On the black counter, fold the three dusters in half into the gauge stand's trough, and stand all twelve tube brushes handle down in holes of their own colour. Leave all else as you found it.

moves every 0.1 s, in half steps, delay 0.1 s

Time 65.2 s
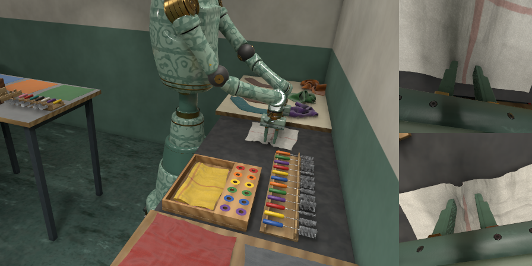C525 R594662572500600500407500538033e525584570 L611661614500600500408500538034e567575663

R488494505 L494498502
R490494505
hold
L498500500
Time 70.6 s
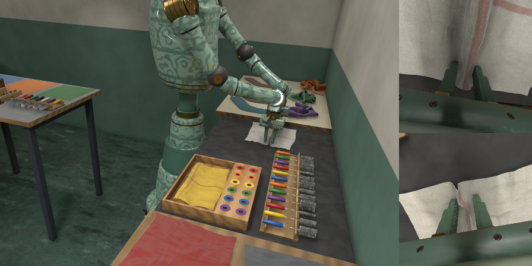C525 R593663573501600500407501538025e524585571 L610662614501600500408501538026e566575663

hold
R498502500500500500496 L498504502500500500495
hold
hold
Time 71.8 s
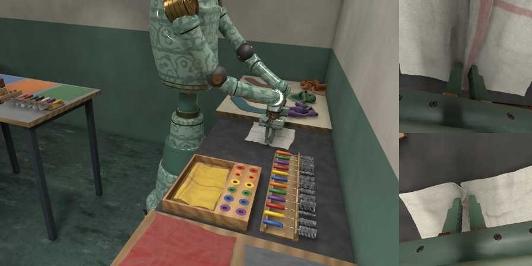C525 R593663573501600500407501538013e524585571 L610662614501600499408501538013e566576663

R500502500
R500502500498500500497 L500504502500500500496
hold
R500502498500500500500 L498506504502500500503
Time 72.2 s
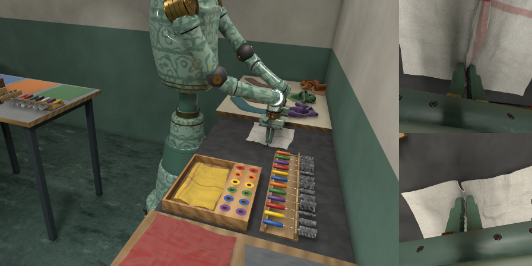C525 R593663573501600500407501538006e524585571 L610662614501600499408501538004e566576663

hold
hold
R500502498500500500508
hold
R500500500 L500500500500500500500
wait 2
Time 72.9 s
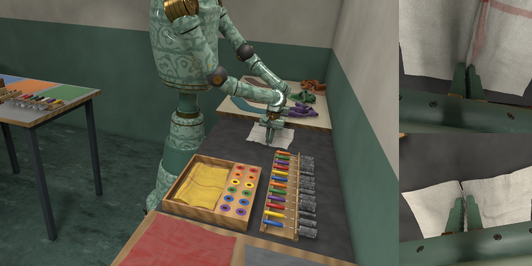C525 R593663573501600500407501538007e524585571 L610662613501600500408501538005e566576663

hold
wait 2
R500500500500500500490 L500500502500500500495
hold
hold
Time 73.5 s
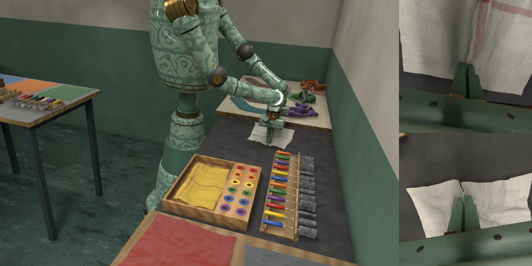C525 R593663573501600500407501538002e524585571 L610662614501600500408501538002e566576663

hold
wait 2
R500496500 L500498500
R500492500 L500494500
R498486500 L500486502
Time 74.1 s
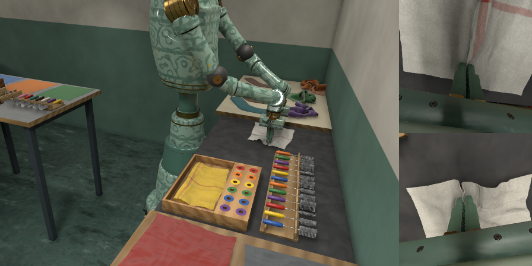C525 R593663573501600500407501538002e524585571 L610662614501600499408501538002e566576663

R498480500 L500482502
R498474498 L498478500
R500472498 L500474500
R500470500 L500470500
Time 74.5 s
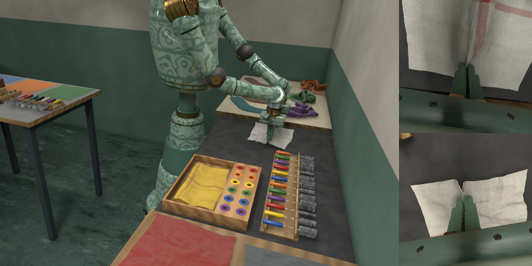C525 R593659573501600500407501538002e522586570 L610659614501600499408501538002e567576666

R500466500 L500468500
R498464500 L500466502
R498460500 L500460500
R498456500e497502482 L500456500
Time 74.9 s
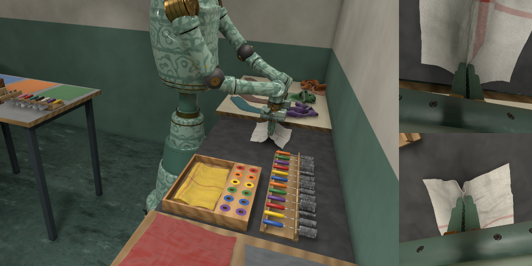C525 R593653573501600500407501538002e521587569 L610653614501600500408501538002e567576670

R500452498e501500478 L500454500
R500450498 L500450500
R500446500 L500446500
R500442500e506496496 L500442500500500502500
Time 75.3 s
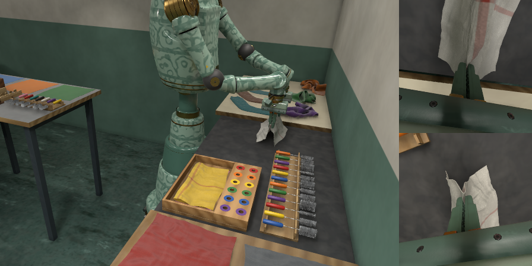C525 R593643573501600500407501538002e520587566 L610644614501600499408502538002e569576674

R500440498 L500438500
R500436500 L500434500502500502500
R498436500500500502500 L500434500
R498448500 L500446500
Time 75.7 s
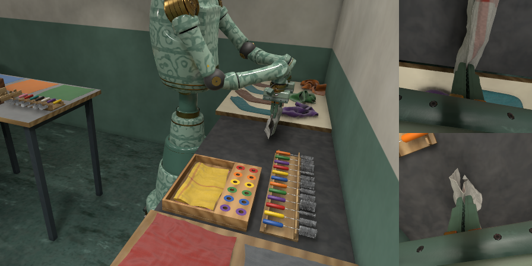C525 R593629573501600500407501538002e522586563 L610629614501600499408501538002e571574676

R500462498 L498462500
R500480500 L500480500
hold
hold
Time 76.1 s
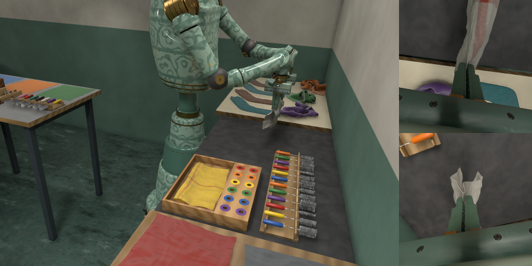C525 R593620573501600500407501538002e524584559 L610620614501600500408500538002e574571677

hold
R500498500
B500498500
L498498502 B499495500
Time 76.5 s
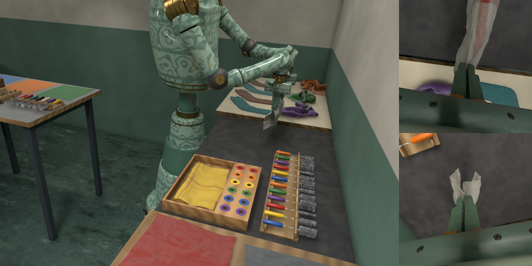C525 R593620573500600500407500538002e524584559 L610620613500600500408500538002e574571677

R498500498 L498498500 B498491501
B497486501
B496481501
B495477501
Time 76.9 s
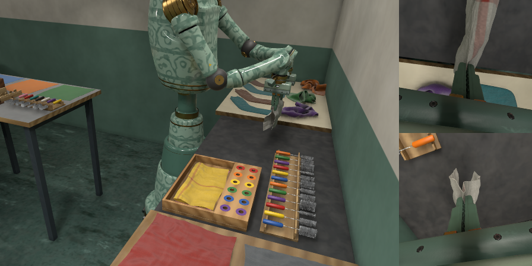C525 R591620570500600500407500537002e523584555 L608620611500600500408500538002e572571674

B495474502
B494470502
B493466502
B492463502
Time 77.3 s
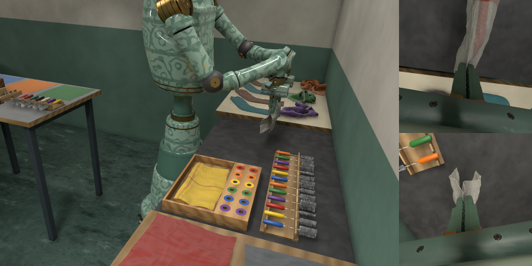C525 R586620560500600500407500537002e518584545 L603620601500600500407500538002e567571664

B492460503
B492456503
B491454503
B490452503
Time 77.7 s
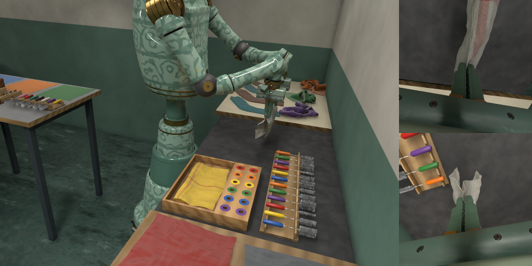C525 R579620546500600500407500536002e510584530 L595620587500600500407500537002e558571649

B490450503
B490448503
B489446504
B489445504
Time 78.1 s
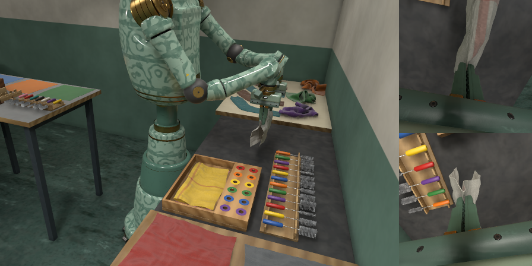C525 R569620527500600500406500535002e501584511 L586620568500600500407500536002e548571630

B489445503
B489445503
B489445504
B489446504
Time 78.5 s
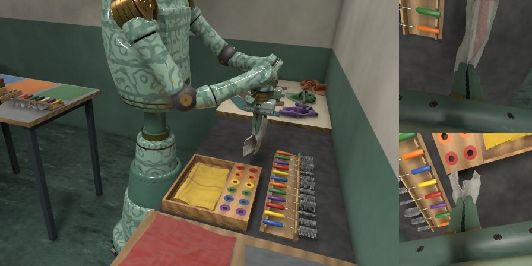C525 R559620506500600500406500534002e491584490 L575620548500600500406500535002e537571609

B489446503
B489447503
B490449503
B490451503
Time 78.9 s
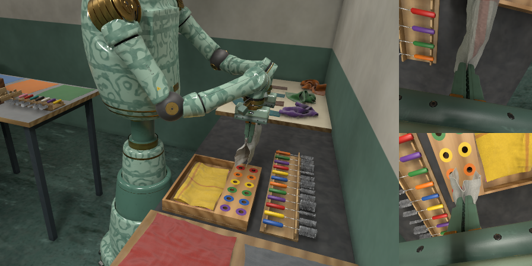C525 R549620486500600500406500533002e482584469 L565620527500600500406500534002e526571589

B490453503
B491455503
B492458503
B492461503
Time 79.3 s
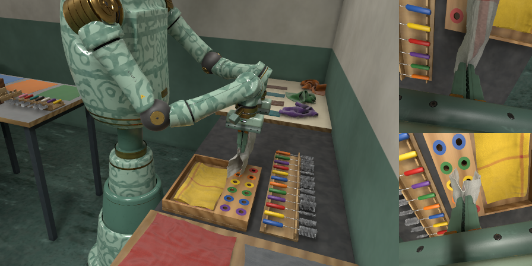C525 R541620468500600500405500533002e474584450 L556620510500600500406500533002e517571571

B493465502
B494468502
B494472502
B495476502
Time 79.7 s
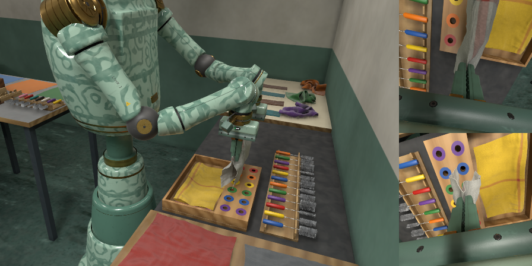C525 R535620454500600500405500532002e468584436 L550620496500600500406500533002e510571557

B496480501
B497484501
B497488501
B498493500
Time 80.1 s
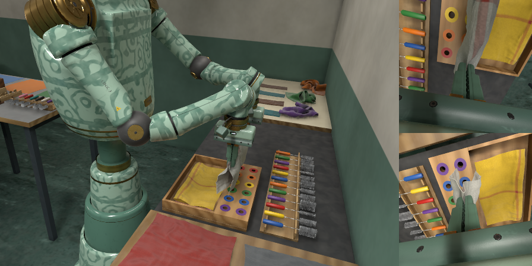C525 R531620446500600500405500532002e464584428 L546620488500600500405500532002e506571549

hold
hold
hold
R510502499 L508502500
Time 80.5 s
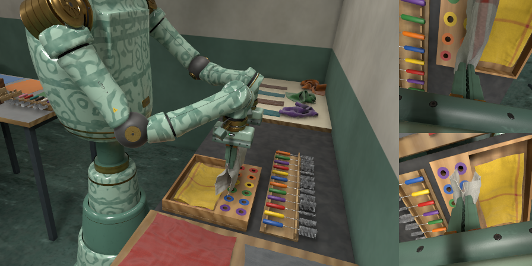C525 R530620445500600500405500532002e463584426 L545620487500600500405500532002e505571547

R520504497 L516506499500498500500
R526508499500498500500 L524510501
R528514500 L524514503500498500500
R518518501 L514516503
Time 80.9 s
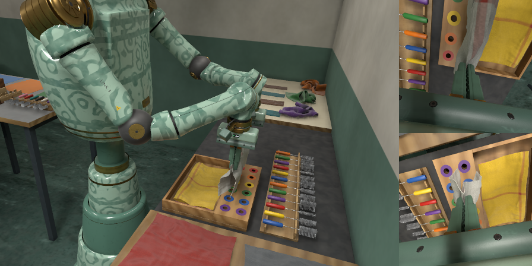C525 R534621445500600500405500531002e466583429 L548622487500600500405500532002e506570546

R504518502 L502518504498498498500
R488522505498500496500 L488522507498500496500
R478524507498500494500 L478524507500500494500
R474524507498500494500 L474526509500500494500
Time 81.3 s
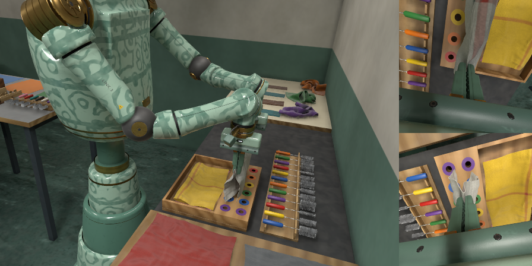C525 R536626445501600500405501531002e465583432 L550626487501600499405501531002e505571546

R472522507498500494500 L472522509498500494500
R470520510498500494500 L470520510498500494500
R468518510498500494500e462520500 L468518510498500494500
R466516510498500494500 L469516512498500494500
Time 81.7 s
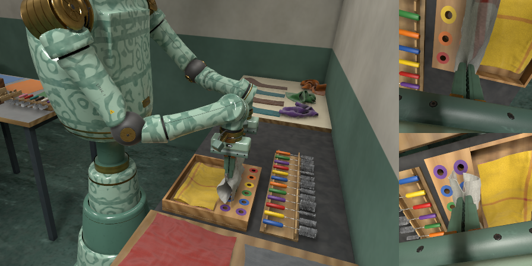C525 R530631447505600498405505531002e457588435 L544631489505600498405506531002e500576551

R466516510498500492500 L467514512498500492500
R467514512498500492500 L467514512498500492500
R465514512496500492500 L465516512497500490500
R466516510495500490500 L467516512497500490500
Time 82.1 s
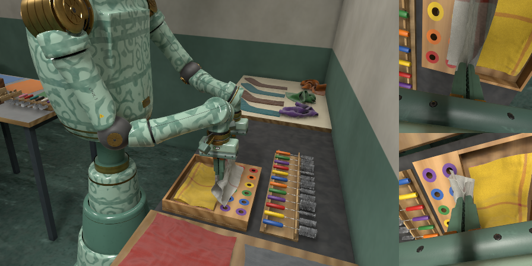C525 R523634449511599497405511531002e448592436 L537634491511599496405511530002e495580557

R468518510497500490500 L468516510498500492500
R468518510497500490500e454510496 L468518510498500492500
R470520510495500490500e456510494 L470520510497500490500
R470522510495500490500e454508500 L470522510497500490500
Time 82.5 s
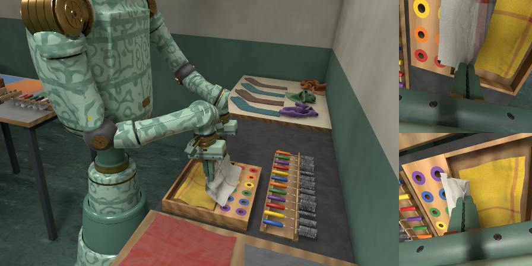C525 R516638451518598495407519530002e437595437 L530638494517598494406518530002e490583563

R470522510497500490500e456506498 L471522512495500490500
R470522510497500490500e456504498 L473522511495500488500
R472524509497500490500 L472522509497500488500
R474524507495500490500 L472522509497500490500
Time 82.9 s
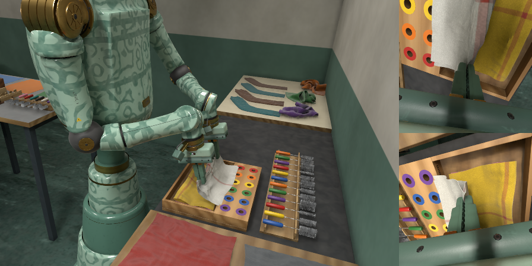C525 R511642453524597492408525530002e428596437 L525642496524597492408525529002e484585568

R474522507495500490500 L474522507498500492500
R474522507497500490500 L476522507498500492500
R476522507498500492500 L476522509497500490500
R476520507498500492500 L476522509498500492500
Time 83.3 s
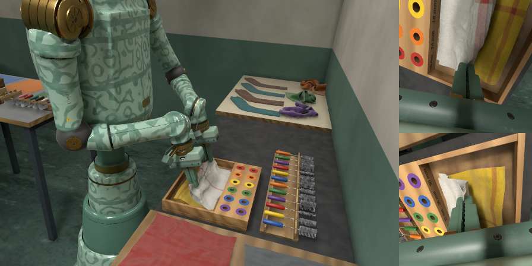C525 R505648455532594490410533529002e418596439 L518648497531594490410533529002e479586572

R478520507498500494500 L478520507498500494500
R480518505498500494500 L480518507498500496500
R482516505 L480516505498500496500
R484512505500500498500 L484512505
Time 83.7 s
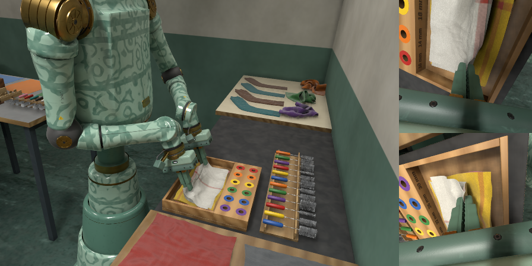C525 R500652457536593488412538528002e412596440 L514652499536593488412538528002e475587574

R490506503 L490506505500500498500
L498502502
R498502500
L500500500
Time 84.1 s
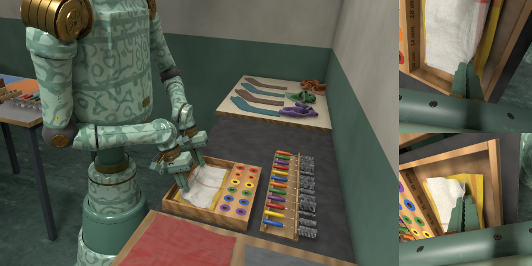C525 R498654457537592488412539528002e410595440 L512654500537592488412539528002e473588575

hold
R500498500498500498500 L500500500500500498500
R500500498498500492500 L500500500498500492500
R500502500495500486500 L500500500495500488500
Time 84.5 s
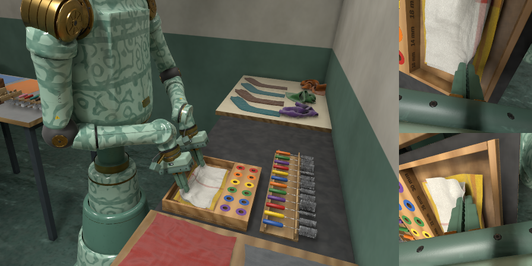C525 R498654457537592488412539528002e410595440 L512654500537592488412539528002e473588575

R500500500493500484500e482498495 L498500502495500484500
R500500500493500484500 L498502502495500482500
R500502498495500482500 L500502500495500482500
R500502500495500484500 L500500500495500484500
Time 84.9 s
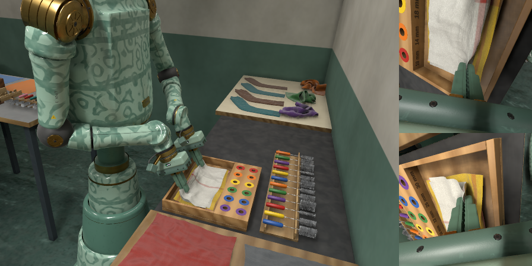C525 R498654457547587485417549526002e406595440 L512655500547587485417549526002e471588577

R498500500497500490500
hold
hold
hold
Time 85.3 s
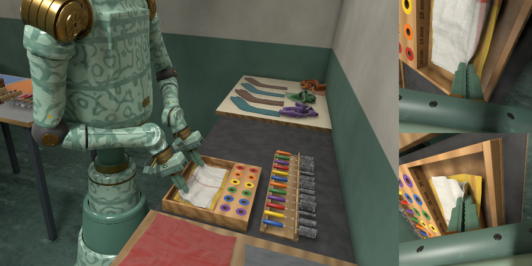C525 R498655457553583483421556525002e403594440 L512655500553583483421556525002e469588578

R504496498500500500513 L504498498500500498513
R506496498 L504496498
L504496498
R500498500
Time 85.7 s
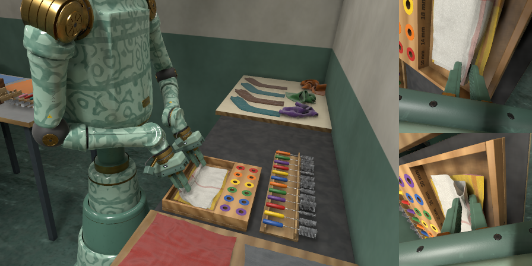C525 R499654457553583483421556525015e404594440 L512654499554583483421556525015e469588577

hold
hold
R500500500
hold
hold
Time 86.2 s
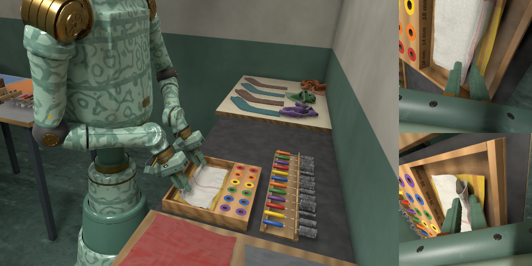C525 R499654457553583483421556525015e404594440 L512654499554583483421556525015e469588577

hold
R494498502 L492498502
R488498505 L486498505
R480494507 L482496507500500502500
R478490507 L480492507
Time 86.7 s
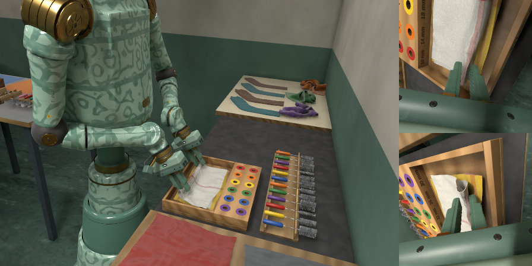C525 R497654458553583483421556525015e403594440 L511654500553583483421556525015e468588578

R480488505500500502500 L482486507
R486486503 L484482505500500502500
R490482503500500504500 L490482503502500504500
R494478502502500504500 L494480500502500504500
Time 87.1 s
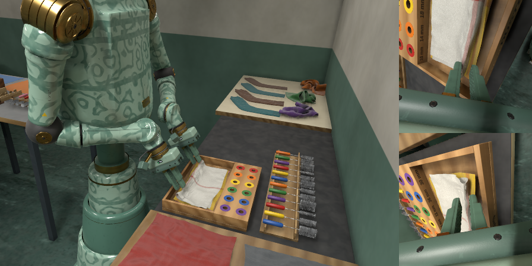C525 R493651459552584483420555525015e399593440 L507651501552584483420555525015e466588580

R498476502502500506500 L498478500502500506500
R500474500503500510500 L500474500503500510500
R506468498505500516500 L506468498505500516500
R512462495507502524500e542510506 L510462497509500524500
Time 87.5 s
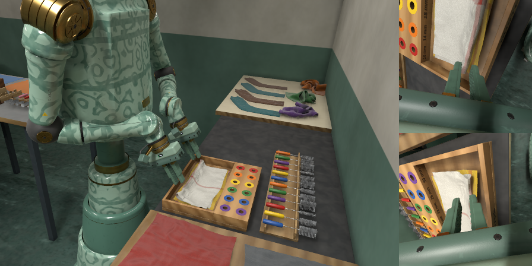C525 R493646459548586485418551526015e399593442 L507647501548586484418551526015e467588581

R516456495510500532500e569516484 L514456495512500529500
R516454495512500533500e585518475 L518454493512500533500
R514460495510500530500 L516460493510500530500
R512470495507500522500 L510470495507500522500
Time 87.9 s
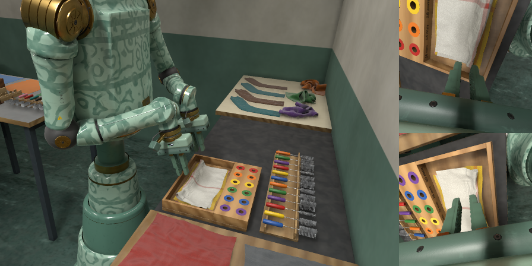C525 R496637458527596491409529529015e411596440 L510637500527596491409528530015e472588576

R506482500505500512500 L504482498503500512500
hold
hold
hold
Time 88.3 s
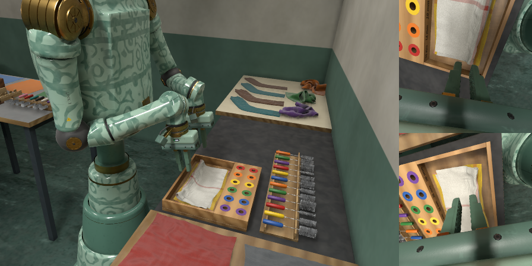C525 R497633458520598494407521530015e419596439 L510634500520598493407521530015e475588572

R506516496 L508516502
R510534491 L514536503
R511552489e502500494 L518552505
R511560487e505500488 L518558505
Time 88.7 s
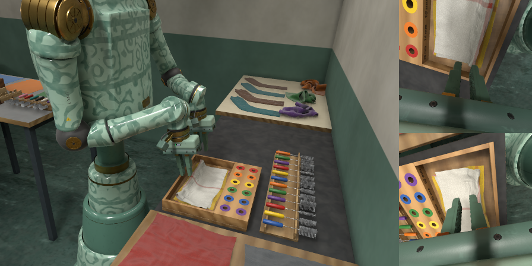C525 R498638457520598494407521530015e419596439 L513639500520598493407521530015e475588572

R509556489e504500494 L514554505
R504546494500500500500 L506546506
R498536498 L498536504
R490528503 L490528505
